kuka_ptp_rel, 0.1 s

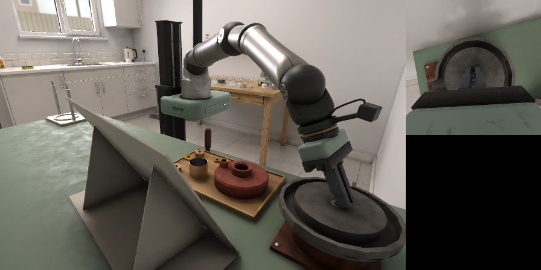R joints 31 70 -13 41 33 45 -41, 737 -436 113, 49 -9 -87, -17 -99 0, 9. Torso joints 533. Base. Camera 737 -872 374, -56 75 -36, 80 60 0

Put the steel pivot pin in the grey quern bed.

GRIP(0.0)
